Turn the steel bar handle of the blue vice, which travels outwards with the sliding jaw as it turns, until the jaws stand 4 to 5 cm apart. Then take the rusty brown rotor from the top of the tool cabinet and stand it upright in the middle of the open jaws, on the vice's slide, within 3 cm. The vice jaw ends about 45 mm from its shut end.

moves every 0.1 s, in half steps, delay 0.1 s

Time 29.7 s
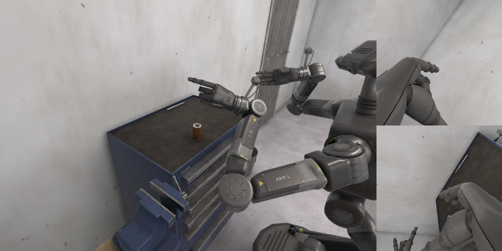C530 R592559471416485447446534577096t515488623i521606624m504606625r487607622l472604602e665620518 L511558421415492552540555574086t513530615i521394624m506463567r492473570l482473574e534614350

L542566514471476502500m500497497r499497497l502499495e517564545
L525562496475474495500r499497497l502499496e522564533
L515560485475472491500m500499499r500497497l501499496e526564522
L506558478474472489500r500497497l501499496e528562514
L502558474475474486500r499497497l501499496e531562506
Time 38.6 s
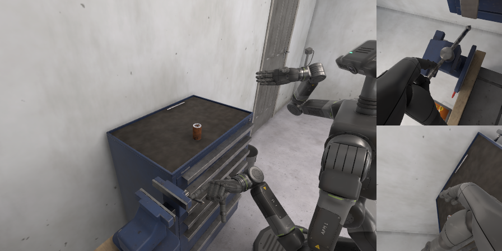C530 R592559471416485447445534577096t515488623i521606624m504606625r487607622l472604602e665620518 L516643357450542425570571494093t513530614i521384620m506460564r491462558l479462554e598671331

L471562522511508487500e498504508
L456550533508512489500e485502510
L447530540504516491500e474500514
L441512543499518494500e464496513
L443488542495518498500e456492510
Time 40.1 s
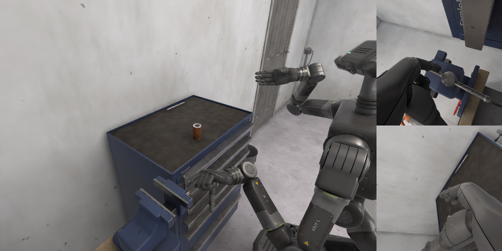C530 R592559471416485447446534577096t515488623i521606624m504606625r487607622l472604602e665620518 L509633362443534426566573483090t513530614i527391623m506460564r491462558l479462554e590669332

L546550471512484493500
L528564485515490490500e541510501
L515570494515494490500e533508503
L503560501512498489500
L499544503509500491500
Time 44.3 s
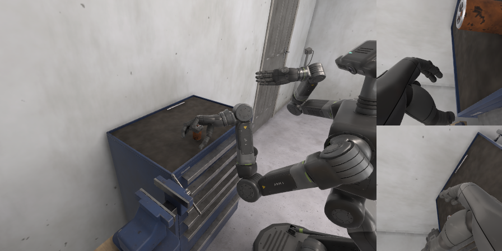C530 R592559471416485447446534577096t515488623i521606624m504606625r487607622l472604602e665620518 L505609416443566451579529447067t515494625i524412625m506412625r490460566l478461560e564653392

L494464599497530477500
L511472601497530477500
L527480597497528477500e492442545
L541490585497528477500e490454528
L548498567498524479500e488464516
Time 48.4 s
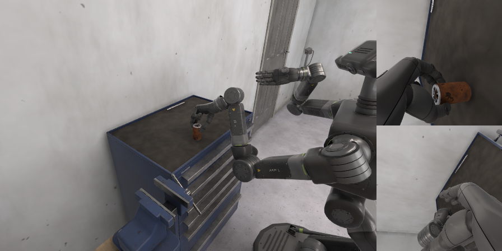C530 R592559471416485447446534577096t515488623i521606624m504606625r487607622l472604602e665620518 L512615448451581467558502419032t515477624i524430625m506431625r490460563l479461557e562640405

L499466489i497521494m500518493
L493448470501498502500r500500497
L486440440501494502500r500500497l500500498e491474514
L478440417501492502500e515480533
L476446409502494499500r500499497l500500498e527476547
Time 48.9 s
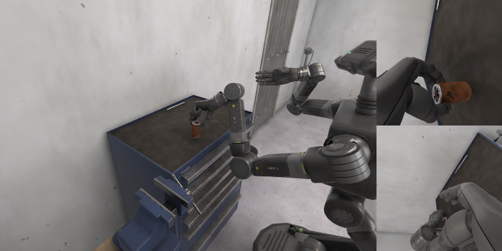C530 R592559471416485447446534577096t515488623i521606624m504606625r487607622l472604602e665620519 L510608442451580466560503420031t516477624i524430626m506432625r490460560l479460554e560636406

L477450406502494499500e521470543
L476456404500492500500e506464533
L474460401500490500500t502463486r499499499l500499499e495462521
L472464397500490500500e485460510
L470470394500490500500e477464499
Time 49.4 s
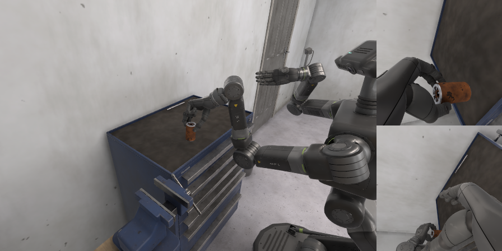C530 R592559471416485447446534577096t515488623i521606624m504606625r487607622l472604602e665620518 L502597416454582464565504424031t516477624i524430626m506432625r490459557l479460552e562627415

L470480389500488500500r500498499l500499499e470472487
L470488389499488498500e463478474
L469492387501488497500e459482465
L470494389502488499500e457486457
L470496389502486499500e456488451
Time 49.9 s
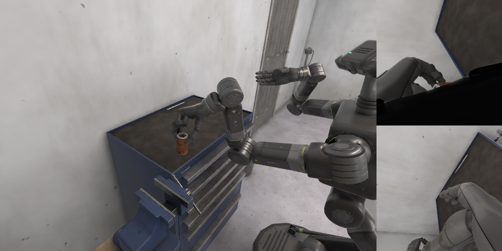C530 R592559471416485447446534577096t515488623i521606624m504606625r487607622l472604602e665620518 L494594389459583461572503431031t516477624i524430626m506432625r490457556l478458551e553621408

L471496391500486500500e457488446
L470494389502488499500e458486443
L472494393502488499500e461484444
L474494396502488499500e468476458
L476496413500490500500e481466481
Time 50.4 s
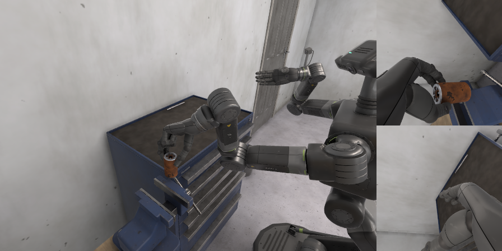C530 R592559471416485447446534577096t515488623i521606624m504606625r487607622l472604602e665620518 L487595363464583458579503439031t516477624i524430626m506432625r490457556l478458550e544618397

L484492436500492500500e490462499
L494494464t501463485e497474506
L501492486e498488505
Le500496504
hold
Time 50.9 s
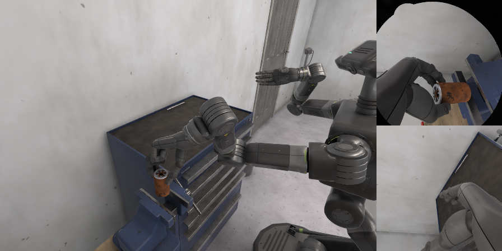C530 R592559471416485447446534577096t515488623i521606624m504606625r487607622l472604602e665620519 L482595348467584457582503443031t514477624i524430626m506431625r490457556l478458550e541611395

hold
L503494501500498500500
L504496503
L505502502501500502500
L505510502
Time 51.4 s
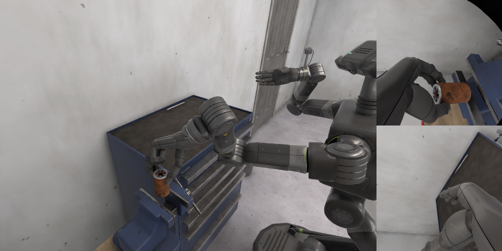C530 R592559470416485447446534577096t515488623i521606624m504606625r487607622l472604602e665620518 L482595349467584456583503444031t514477624i524430626m506431625r490457556l478458550e541612395

L505518502
L505524502
L505528502
L504534500
L503538501
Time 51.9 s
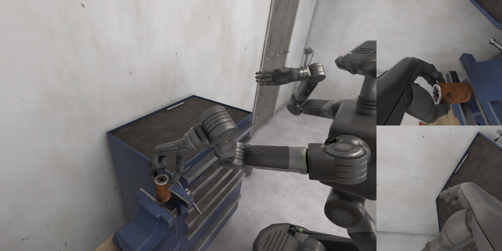C530 R592559471416485447446534577096t515488623i521606624m504606625r487607622l472604602e665620518 L482602349467584457583504444031t514477624i524430626m506431625r490457556l478458550e543618396

L503542501
L504536500t504464486i497522493
L505528502
L505520502
L504514503
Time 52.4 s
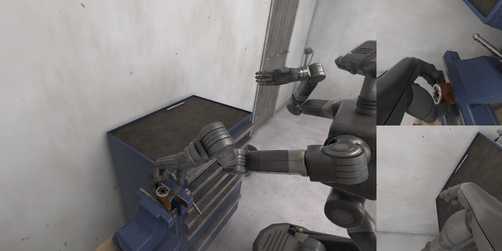C530 R592559470416485447446534577096t515488623i521606624m504606625r487607622l472604602e665620518 L482613349467584457582504444031t515477624i525430626m506431625r490457556l478458550e547626397

L503504501
hold
hold
L504498498t501480495i498511497m500509497
Lt500501500i500501500m500501500
Li500499500m500499500
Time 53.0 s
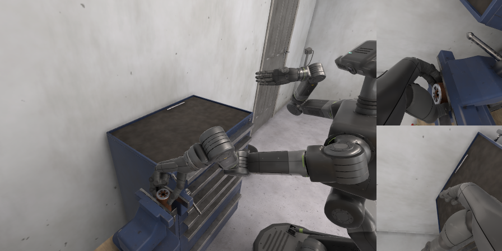C530 R592559471416485447446534577096t515488623i521606624m504606625r487607622l472604602e665620518 L482615349466584457582504444033t515478624i525430626m506431625r490457556l478458550e547627397

Lt500501500i500498500m500499500
L503498501t500501500i500498500m500498500
Lt500502500i500497500m500498500
Lt500508500i500493500m500491500r500502504l500501503
Lt500509500i499492500m500490500
L502498499t500506500m500493500r500502507l501502506
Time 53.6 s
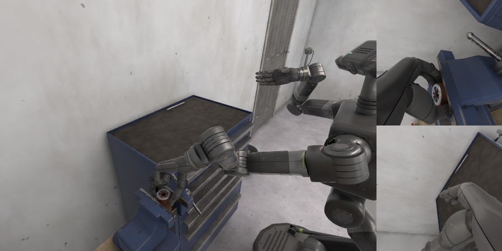C530 R592559471416485447446534577096t515488623i521606624m504606625r487607622l472604602e665620518 L482615349467584457583504444045t515484625i525423626m506424626r490458557l478459552e547627397

Lt500501500r500500504l500501503
Lr500500504
Lr500500502l500500502
L503486501r500500502
L505466502r500500502e491476505
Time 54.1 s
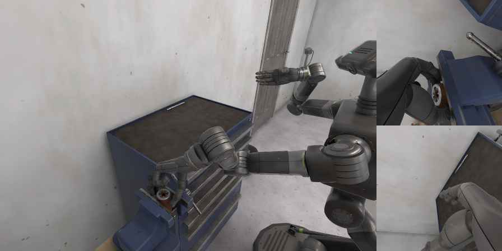C530 R592559471416485447446534577096t515488623i521606624m504606625r487607622l472604602e665620518 L482615349467584457582504444053t515487625i524419626m506420626r490459564l478460557e547627397

L514446509497500504500l501500502e490466507
L525432516494500506500r500501501
L541426530488500511500r500501501
L561426542481500515500
L572432550475500518500
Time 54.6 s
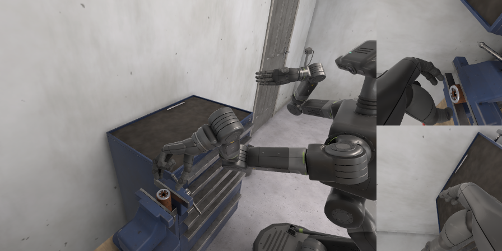C530 R592559471416485447446534577096t515488623i521606624m504606625r487607622l472604602e665620518 L488600353462579452582505443052t515487625i524419626m506420626r490460566l479461559e546621399

L574438549475500518500i500501500
L563448541479500516500
L547460529484500513500
L530474518490500507500
hold
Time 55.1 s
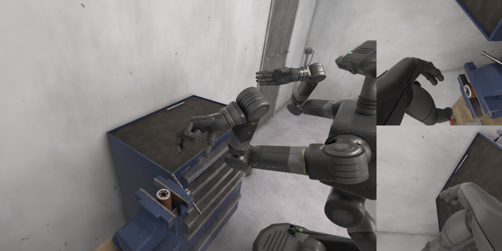C530 R592559471416485447446534577096t515488623i521606624m504606625r487607622l472604602e665620518 L503586363452563439581506442052t515487625i524420626m506420626r490460566l479461559e552623406

hold
L501498497
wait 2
L502498499
L503498501
hold
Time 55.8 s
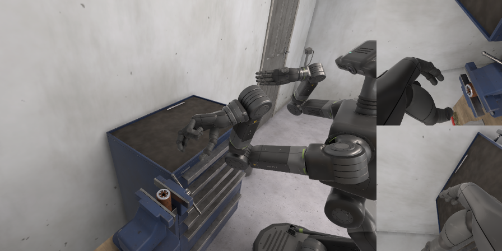C530 R592559471416485447446534577096t515488623i521606624m504606625r487607622l472604602e665620518 L503586363452563439582506442052t515487625i524420626m506420626r490460566l479461559e552623406

hold
hold
hold
hold
hold
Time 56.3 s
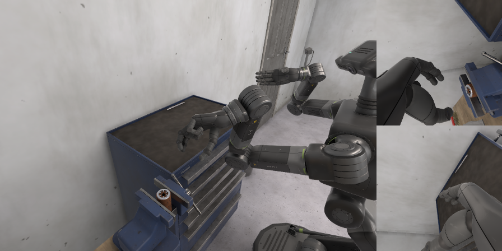C530 R592559471416485447446534577096t515488623i521606624m504606625r487607622l472604602e665620518 L503586363452563439581506442052t515487625i524420626m506420626r490460566l479461559e552623406

hold
hold
hold
hold
hold
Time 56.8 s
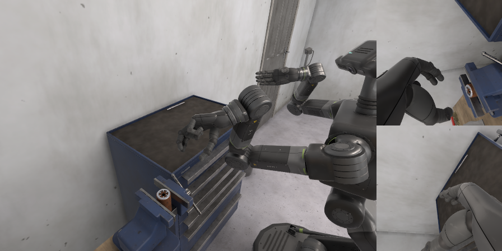C530 R592559471416485447446534577096t515488623i521606624m504606625r487607622l472604602e665620518 L503586363452563439581506442052t515487625i524420626m506420626r490460566l479461559e552623406

done
